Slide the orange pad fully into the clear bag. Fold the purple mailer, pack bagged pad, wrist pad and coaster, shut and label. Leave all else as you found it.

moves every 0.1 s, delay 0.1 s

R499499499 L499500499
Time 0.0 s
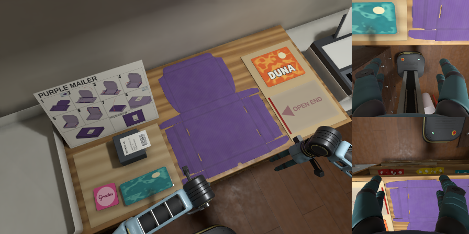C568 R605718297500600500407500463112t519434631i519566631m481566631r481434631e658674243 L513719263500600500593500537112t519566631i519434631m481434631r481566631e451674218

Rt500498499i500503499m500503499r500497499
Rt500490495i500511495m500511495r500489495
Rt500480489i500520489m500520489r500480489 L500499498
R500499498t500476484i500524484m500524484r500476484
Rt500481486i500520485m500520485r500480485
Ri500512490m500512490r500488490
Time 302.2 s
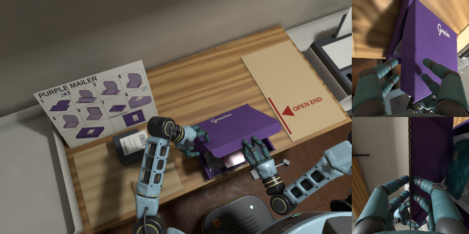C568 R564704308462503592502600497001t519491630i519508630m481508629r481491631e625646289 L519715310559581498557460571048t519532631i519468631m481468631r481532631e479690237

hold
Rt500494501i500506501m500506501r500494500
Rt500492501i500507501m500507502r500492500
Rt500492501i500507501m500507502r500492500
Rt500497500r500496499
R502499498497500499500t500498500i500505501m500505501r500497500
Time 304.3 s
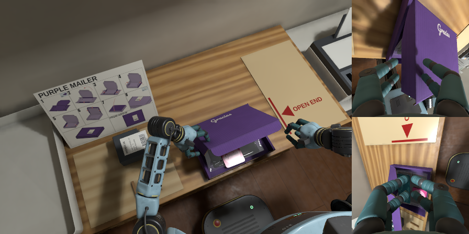C568 R606705318483592536536540416002t519490630i519508629m481508629r481492629e689671301 L519715310559581498557460571048t519532631i519468631m481468631r481532632e479690237

R503536548472499496500t500508497i500489495m500489495r500511495e485514517
R495541551471499497500t500503501i500498501m500498501r500502501e475511522
R493536542477499498500i500500502m500499502
R496523526486500499500t500501502i500500502
Rt500504501i500498501m500497501r500503501
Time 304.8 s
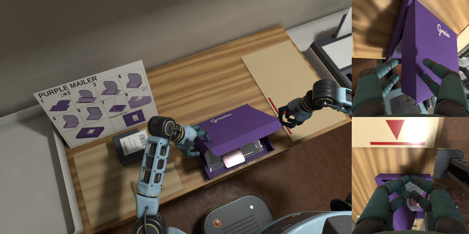C568 R607719337487599497539502408000t519492631i519507631m481507631r481492631e684678307 L519715310559581498557460572048t519532631i519468631m481468631r481532631e479690237

Rt500507497i500490496m500489495r500510496
R501500499501500500500t500515492i500478488m500477487r500522488
Rt500510495i500485493m500485493r500515493
R500500500t500504499i500494498m500494498r500506498
R499500499t500503499i500495498m500495498r500505498 L501500499t500499500i500501500m500502500
R494499498500500501500t500503499r500505498 L504500500501499499500m500501500
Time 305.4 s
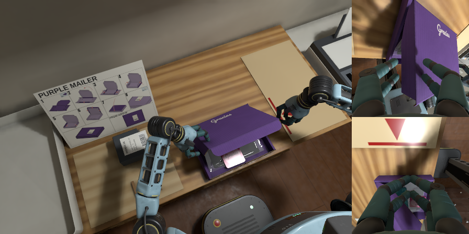C568 R607721338487599495539500408000t519494631i519506631m481505631r481494631e682679309 L519715310559581498557460571048t519532631i519468631m481468631r481532631e479690237

R489498496499500502500t500503498m500495497 L508500502501498499500
R485498494499500503500i500495497r500505497 L511500503501498498500t500496500i500506500m500506500r500494500
R484499493498500504500t500503498 L512500503501498498500t500495499i500509499m500509499r500491499
R484501492498500505500 L514501504t500500501i500499500m500501500r500499500e502498503
R485503492497500507500m500495498r500504498 L516503503501500499500t500502501r500501501
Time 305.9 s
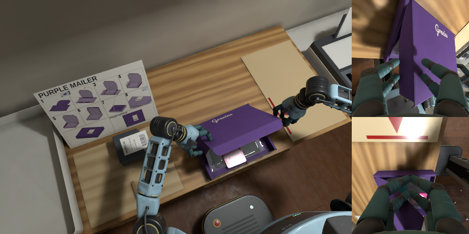C568 R602721337485599493539500408000t519494631i519506631m481506631r481493631e680678310 L522715311561579500555458572040t519529631i519472631m481469631r481530630e479691237

R490506491t500502499 L515507499502502499500i500495501
R496510490499500504500i500496498m500496498 L512510494503504498500t500501500r500502501
R500513490 L508513491504505497500m500502500
R502514490 L507514490505505496500
R502515491 L506515490505506496500m500504500
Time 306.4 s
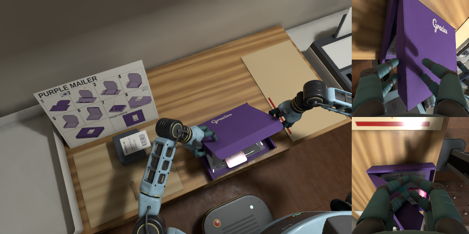C568 R598724334478597491539500408000t519493631i519506631m481506631r481493631e681680310 L527718310563578501556455569046t519531631i519469631m481467631r481531631e478692236

R502516491r500504498 L506516490505506497500
R502517492 L505517491504506497500m500505500
R502517493 L505517491504506497500
R502517493m500496498 L505517492504506497500m500506500
R502517494 L504518492504507498500m500506499
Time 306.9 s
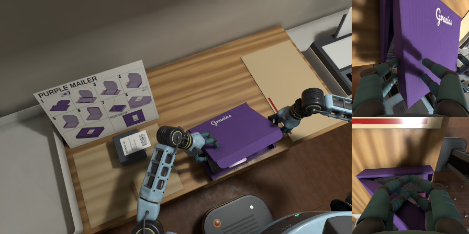C568 R599731331478597491539500408000t519493631i519506631m481506631r481493630e684683309 L529724307567575500559448561046t519531631i519469631m481467631r481532631e476696233

R501518494 L504518493504507498500r500499500
R501517495m500496498e501502500 L504517494504507498500m500505499
R501512496t500502499 L503512495i500501499r500498500
Rr500503499 L502507497
Li500502500r500497500
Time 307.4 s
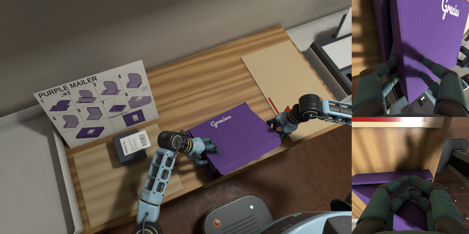C568 R600738329478597491539500408000t519493631i519506631m481506631r481493630e685685309 L531731304569573497563443553047t519531631i519468631m481470631r481533631e476700231

Li500503500
Ri500497498m500497498
Lm500503500r500496500
R503497503500499498500t500502499 L501501498t500501499i500502500m500502500r500497499
R510493510502497496500 L500501495500499502500m500501500
R516489516503495493500 L500501492500498503500t500502499m500500499
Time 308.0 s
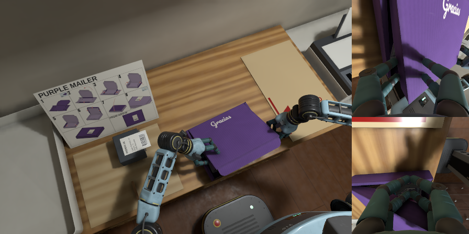C568 R601738329478597491539500408000t519493631i519507630m481506630r481493630e685685309 L531732304569572498563442552047t519531631i519468631m481470631r481532631e475700231

R519486518504494492500 L500501490500497503500t500501500i500501500m500499499
R518477509504495491500t500500499i500498499m500498499r500501499 L500501491500497503500m500498500r500497500
R516464492505497490500t500496500i500503500m500503500r500496500 L499501492500497502500i500500501
R511455476505499489500t500486501i500514501m500514501r500486501 L499501494i500499501m500498501
R504452466506500489500t500484501i500517501m500517501r500483501 L499501495500499501500i500499500
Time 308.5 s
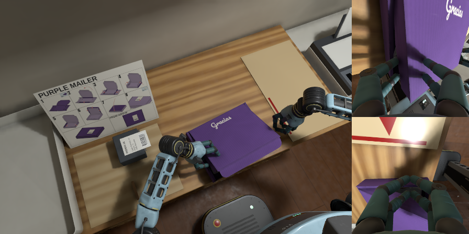C568 R607730333489599494545500411000t519492630i519507630m481507630r481492630e685682308 L531732301566575500563445555048t519533631i519469631m481469631r481534631e474699227

R491459462505500491500e483472499 Li500499500
R475470460504500494500t500492500i500509500m500510500r500491500 Lr500495500
R461481460503500498500t500494500i500507500m500507500r500493500
R452488459502500500500 Lt500500501
R448491458502500501500t500495500i500506500m500505500r500495500 Lr500494500
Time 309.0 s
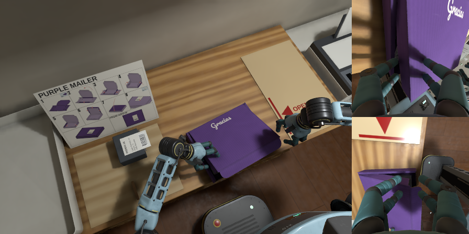C568 R602715318500600502545502411034t519474631i519525631m481525631r481475631e677671308 L530732300566575501562445556049t519533631i519468631m481467631r481535631e474699226

R446492458502500501500t500497500i500504500 L501500499r500493499
R447494460502500502500t500496500i500505500m500505500r500496500e448478500 Lt500499500
R451497463502500502500i500503500e451481497
R461503471502500503500t500499500i500501500m500501500r500499500e461488496 Lr500493499
R474511481502500503500
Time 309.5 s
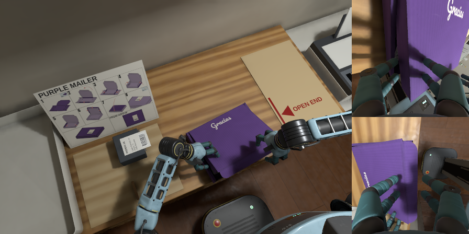C568 R580712302499600506545506411046t519469631i519531631m481531631r481469631e656662310 L530732300566575501562445556049t519533631i519468631m481467631r481534631e474699226

R486517491502500503500t500501500
R492521497502500502500
R495524499502500502500i500499500m500499500r500501500
R496524499503500502500
R497520499
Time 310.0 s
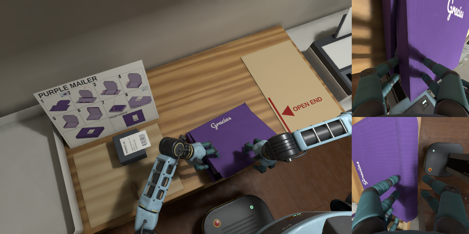C568 R572719298496600509545509411046t519469631i519531631m481531631r481469631e648662310 L530732300566575501562445556049t519533631i519468631m481467631r481533631e474699226

R498512499
hold
Lr500502501
Lr500505501
hold
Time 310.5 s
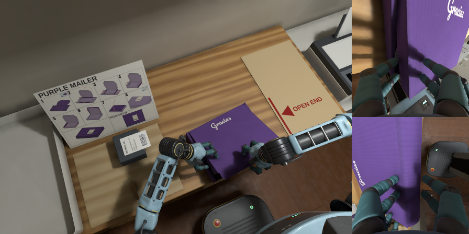C568 R571724298495599511544512411045t519469631i519531631m481531631r481470631e647663311 L530733300566576501563445556049t519533631i519468631m481467631r481528630e474699226

L499497499
L492487499
L485477499501500501500t500499500i500501500m500501500r500500499
Rt500501500 L484473506502500504500r500499500
L487476517504500508500
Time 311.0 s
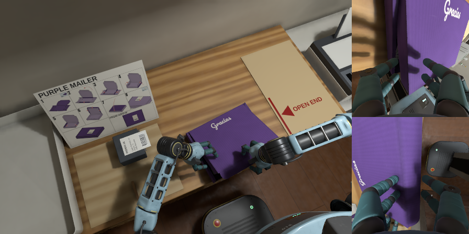C568 R571724298495599511544512411045t519469631i519531631m481531631r481470631e647663311 L528729300565576501563445555048t519532631i519468631m481468631r481532631e474698226

L494485536507499515500t500494499i500509499m500509499r500492499e511483530
L501494553511498522500t500495500i500505500m500505500r500495500e518479542
L506500563513498526500t500493499i500510498m500510498r500490498
L509503567515497528500t500497500i500503500m500503500r500497500
L509503569515497529500t500494499i500509498m500509498r500492499
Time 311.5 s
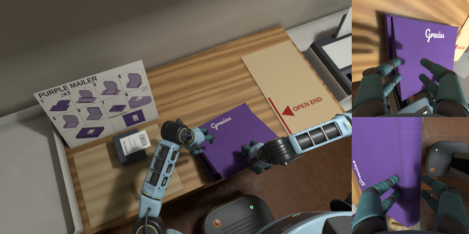C568 R571724298495599511544512411045t519470631i519531631m481531631r481470631e647663311 L525724316547588510573455551036t519527631i519474631m481474631r481526631e479691238

Rr500500499 L510505568515497529500t500498501i500500501m500501501r500499501
L513509565514497526500t500495499i500508499m500507499r500493499
L519515560512498521500t500501500i500497501m500498501r500502501
R502500498500499500500 L526525553509499514500t500501500
Rr500500501 L531533546i500496501m500496501
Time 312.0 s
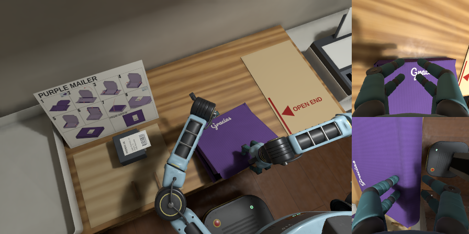C568 R571724298495599511544512411044t519470631i519531631m481531631r481470630e647663311 L528727344512595528585475547024t519521630i519481630m481481630r481519630e495686258

R502500498t500500499 L528539533
R502500498500499500500 L520540520
R503500497 L511536507
R503500497500499500500 L506529498
R502500497500499500500 L506519492
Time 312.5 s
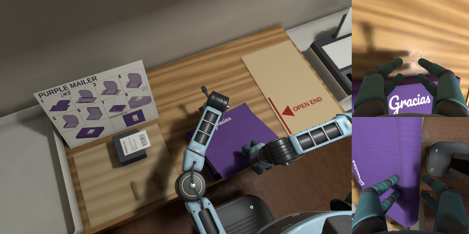C568 R571724298495599511546512412045t519469630i519531631m481531631r481469631e648663311 L538742358506595532586479546030t519523631i519477631m481477631r481523631e509692268

R502500498t500501501 L506509489
Rr500503500
Rt500502500i500496499m500495499r500505499 L502500495
Rt500506499i500490498m500490498r500511498
Rm500491498
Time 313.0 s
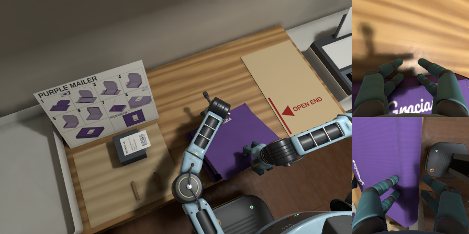C568 R572724297495599511547513412044t519470631i519530631m481530631r481469631e648663311 L540747355506594533586479546030t519523631i519477631m481477631r481523631e506693267

Rt500503500i500496500m500497500r500506499
Rt500500501i500501501m500502501r500501500
Rt500498500i500504501m500504501r500499500
Rt500498500m500504500r500498500
Rt500498500i500504500m500503500 L500499498
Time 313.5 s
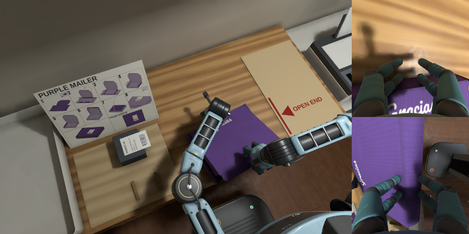C568 R572724297495599511546512412034t519474631i519524630m481524631r481474630e648663311 L540747355506594533586479546030t519523631i519477631m481477631r481523631e506694267

Rr500498500
Rm500502500
Rt500499500
Ri500501500
hold
Rt500499500
R500502500503499502500
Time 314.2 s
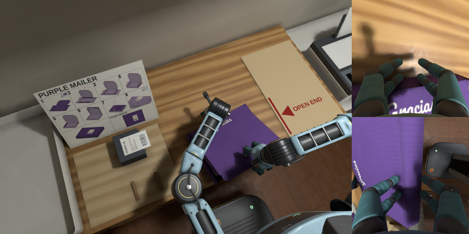C568 R572724297495599511547512412041t519471631i519528630m481528631r481472630e648663311 L540747355506594533586479546030t519523631i519477631m481477631r481523631e506693267

R498505502510499506500r500499501
R497508504516500509500t500500501
R498511505518500510500i500500501
R498513505517500509500t500503499i500494499m500494499r500506499
R498514504515500508500t500505499i500491499m500491499r500509499
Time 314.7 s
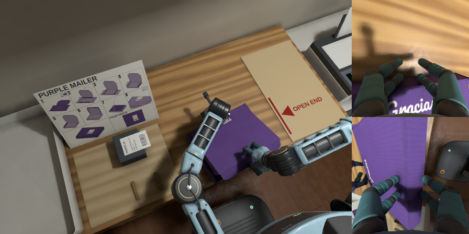C568 R571727299485595528545532416042t519471631i519529631m481530631r481471631e649661309 L540747355506594533586479546030t519523631i519477631m481477631r481523631e506693267

R497514504514500508500t500506499i500490499m500490499e494492495 L500500500
R497514504514500508500i500491499m500490499r500507499
R497515504516500508500
R497515505518500509500
R497515505517500509500i500493498m500491498r500502500
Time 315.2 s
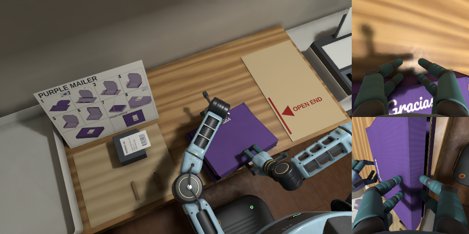C568 R570732301475584548540554426032t519477630i519525631m481526631r481479630e647658307 L539747355506594533587479545030t519523631i519477631m481476631r481523631e506693267

R497515504514500508500m500493499
R498515503506500504500r500501500 Lm500501500
R498515502497500498500i500495499m500494499
R499514502488501493500
R499511502481501489500 Lm500502499
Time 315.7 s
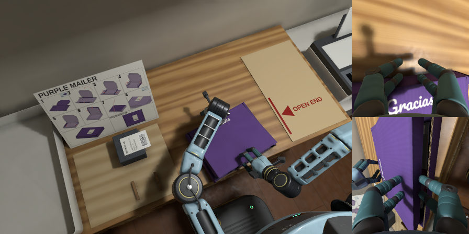C568 R570738301470577556537563432031t519477630i519524630m481525630r481480629e641658307 L539747355506594533587479545030t519523631i519477631m481476631r481523631e506693267

R498508503477501487500i500494499
R498505503474500486500 Lr500501500
R498504502473500486500
R499503502473500485500
R497502504475500486500e494518509
